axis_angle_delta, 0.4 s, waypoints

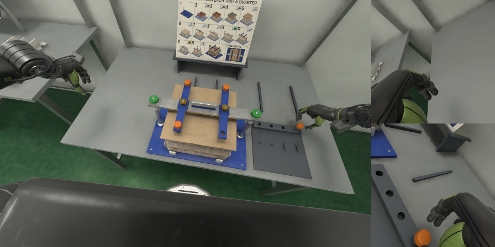R 506 -522 812, 0 1 -100, 90 44 0, 38, tips 15 20 124, 24 73 125, 7 73 125, -10 40 66, -21 39 59. L 463 443 996, 1 1 -100, -94 -33 -1, 51, tips 15 -14 124, 24 -80 125, 6 -80 125, -10 -40 66, -21 -39 60. Base. Camera 89 7 1413, 50 5 -86, 10 -99 0

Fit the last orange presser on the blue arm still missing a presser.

right position: -0.5 0.1 -2.2; rotation: -1.00 0.00 0.01 0.5; gripper: 3.9; thumb: 0.0 0.0 0.0; middle: 0.0 0.0 0.0; ring: 0.0 0.0 0.0; little: 0.1 0.0 0.0
left position: 0.0 0.0 0.0; rotation: -1.00 0.08 -0.02 0.1; thumb: 0.0 0.0 0.0; index: 0.0 0.0 0.0; middle: 0.0 0.0 0.0; ring: 0.0 0.0 0.0; little: 0.0 0.0 0.0
base: 0.0 0.0 0.0
